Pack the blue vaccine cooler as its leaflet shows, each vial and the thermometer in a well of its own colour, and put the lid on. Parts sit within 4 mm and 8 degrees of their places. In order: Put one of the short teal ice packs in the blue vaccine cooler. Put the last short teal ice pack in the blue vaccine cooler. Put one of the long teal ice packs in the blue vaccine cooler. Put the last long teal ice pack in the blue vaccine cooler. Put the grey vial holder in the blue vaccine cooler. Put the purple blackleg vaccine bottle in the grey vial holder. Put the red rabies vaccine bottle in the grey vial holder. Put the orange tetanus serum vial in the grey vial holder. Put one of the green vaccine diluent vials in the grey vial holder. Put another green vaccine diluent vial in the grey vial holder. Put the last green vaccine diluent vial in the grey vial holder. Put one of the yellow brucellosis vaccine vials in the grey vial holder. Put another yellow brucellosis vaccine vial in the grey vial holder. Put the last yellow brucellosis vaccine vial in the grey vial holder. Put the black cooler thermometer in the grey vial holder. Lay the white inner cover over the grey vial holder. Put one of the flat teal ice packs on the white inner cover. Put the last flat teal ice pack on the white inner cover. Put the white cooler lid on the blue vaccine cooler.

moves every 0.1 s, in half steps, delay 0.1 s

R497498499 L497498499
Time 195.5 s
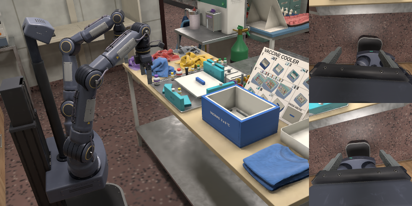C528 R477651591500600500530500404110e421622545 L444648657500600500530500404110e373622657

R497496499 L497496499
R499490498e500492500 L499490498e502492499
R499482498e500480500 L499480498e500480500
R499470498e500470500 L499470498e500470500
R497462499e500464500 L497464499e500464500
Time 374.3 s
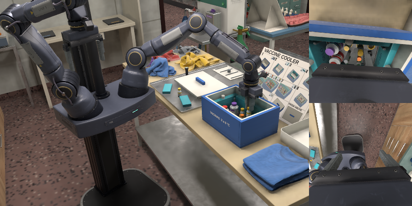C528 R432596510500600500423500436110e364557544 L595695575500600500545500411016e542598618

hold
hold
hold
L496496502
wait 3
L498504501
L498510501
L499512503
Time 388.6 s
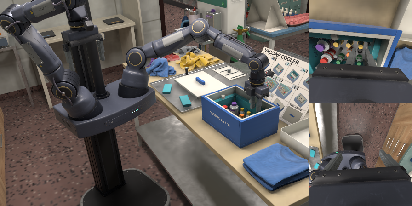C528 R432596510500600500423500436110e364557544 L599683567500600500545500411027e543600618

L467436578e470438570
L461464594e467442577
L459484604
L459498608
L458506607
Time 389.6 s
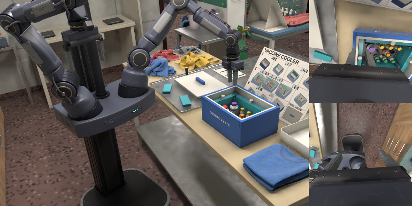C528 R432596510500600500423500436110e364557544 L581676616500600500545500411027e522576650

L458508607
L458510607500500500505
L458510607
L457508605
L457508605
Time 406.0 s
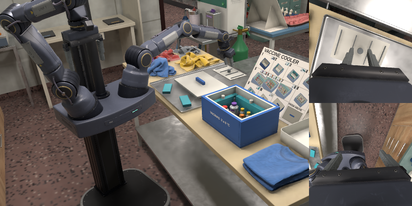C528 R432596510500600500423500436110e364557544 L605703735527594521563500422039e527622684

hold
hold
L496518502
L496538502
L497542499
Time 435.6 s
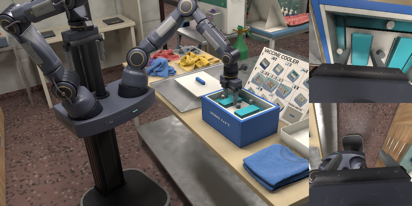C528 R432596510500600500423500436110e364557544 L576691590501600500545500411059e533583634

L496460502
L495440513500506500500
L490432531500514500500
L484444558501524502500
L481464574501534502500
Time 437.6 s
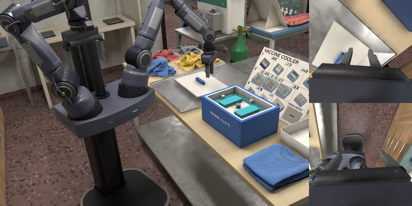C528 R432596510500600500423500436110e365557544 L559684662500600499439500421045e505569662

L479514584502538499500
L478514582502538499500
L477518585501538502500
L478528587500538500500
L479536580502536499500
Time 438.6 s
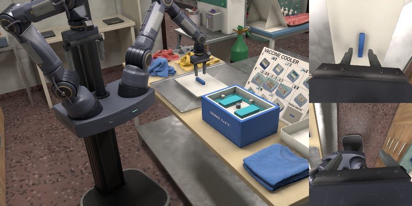C528 R432596510500600500423500436110e365557544 L552698694500600500408500460045e503581679

hold
L497500499
L498520496
L498540495
L498544496
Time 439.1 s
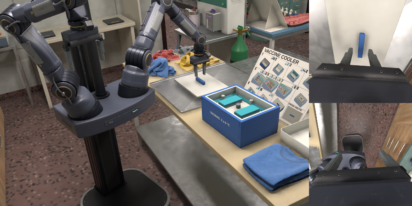C528 R432596510500600500423500436110e365557544 L552701693500600500408500460045e504583681

L497534499
L497528499
L499524498
L499516498
hold
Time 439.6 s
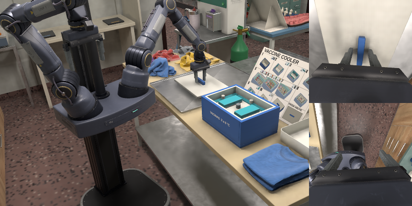C528 R432596510500600500423500436110e365557544 L552710693500600500408500460045e507588683

hold
L497498499500500500460
L497498499500500500460
L497498499500500500460
hold
L498498501500500500466
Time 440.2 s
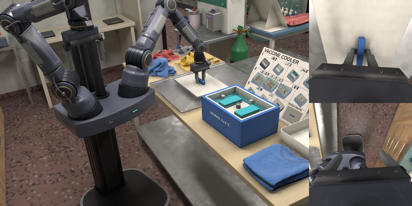C528 R432596510500600500423500436110e365557544 L552710693500600500408500460019e507588683

hold
hold
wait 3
L498472501
L499444498
L499412498
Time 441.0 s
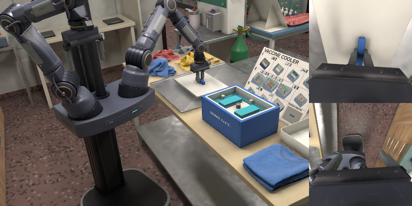C528 R432596510500600500423500436110e365557544 L552707693500600500408500460018e505585681

L500394491e471434451
L505388476e478430433
L511396456e486436425
L518416433
L523434415500498500500
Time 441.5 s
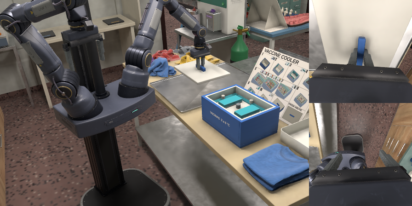C528 R432596510500600500423500436110e365557544 L554680684500600500408500460018e500568665

L524454403
L526466396
L528474391
L527480389500498500500
L527482394
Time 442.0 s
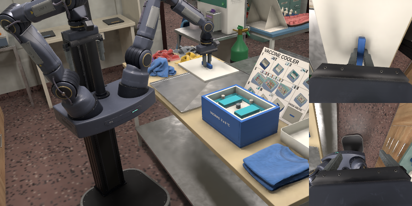C528 R432596510500600500423500436110e365557544 L560672660500600501409500459018e500564656

L528482393
L528480393
L528480393
L528480391499498498500e536520497
L527482394
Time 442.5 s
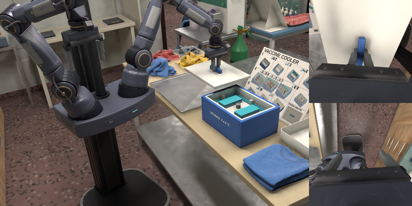C528 R432596510500600500423500436110e364557544 L568668632500600501409500458018e508567654

L527480394
L527480394
L527480389497498499500
L528482391
L527486394
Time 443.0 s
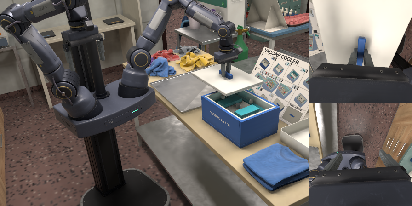C528 R432596510500600500423500436110e365557544 L576664604500600500410500456018e521574647

L526494392500500500500
L524514403
L521532411e556552448
L514540443
L505534476
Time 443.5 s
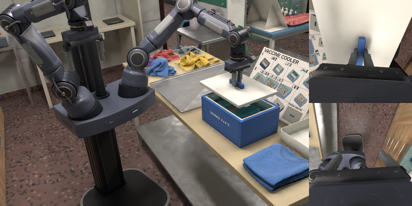C528 R432596510500600500423500436110e364557544 L582668578500600501410500456018e535586634

L498518496
L496506502
L499498503500498500500
hold
hold
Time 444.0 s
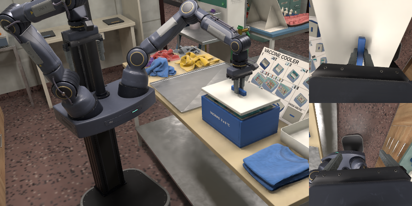C528 R432596510500600500423500436110e364557544 L583672576500600500411500455018e536587633

L497502499
L497510499
L496514500
L496512502
L498512501
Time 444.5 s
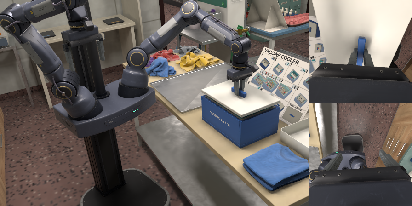C528 R432596510500600500423500436110e364557544 L583674576500600500411500455018e537588633

L498514501
L498518501
L498518501
L498510501
hold
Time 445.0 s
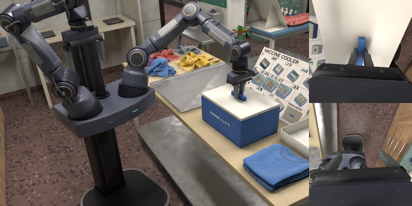C528 R432596510500600500423500436110e364557544 L583679576500600500411500455018e538590633

L496504502
hold
L496506502500500500523
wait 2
L498502501
hold
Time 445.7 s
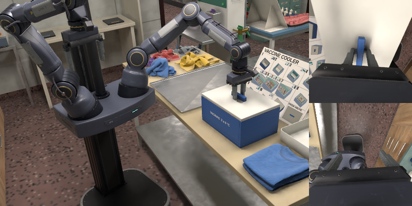C528 R432596510500600500423500436110e364557544 L583679576500600500411500455041e538590633

hold
L496498502
L496478502
L496454502500500500511
L486428504
L474422510500500500533
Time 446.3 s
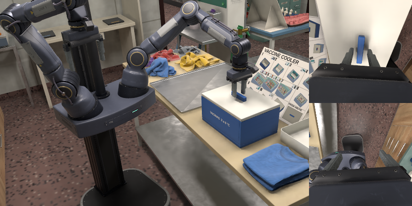C528 R432596510500600500423500436110e364557544 L581669577500600500411500455051e535586634

L459428516e462458524
L451442522500500500538
L447452524
L448454521500500500524
L454460519
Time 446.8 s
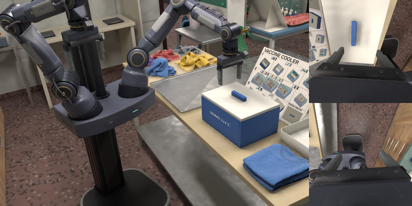C528 R432596510500600500423500436110e364557544 L570656581501600500411500455110e523574640

L462468517
L478482510
hold
hold
hold
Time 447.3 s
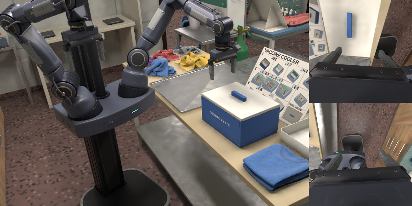C528 R432596510500600500423500436110e365557544 L566652584500600500411500455110e518570642

L496498502
hold
hold
hold
hold
hold
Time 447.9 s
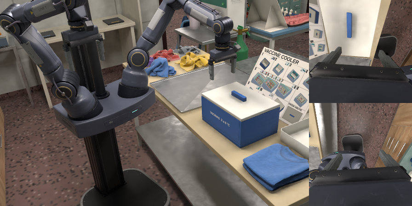C528 R432596510500600500423500436110e364557544 L565652584500600500411500455110e518570642

hold
hold
hold
hold
hold
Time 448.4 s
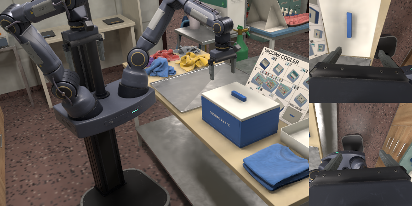C528 R432596510500600500423500436110e364557544 L565652584500600500411500455110e518570642

done
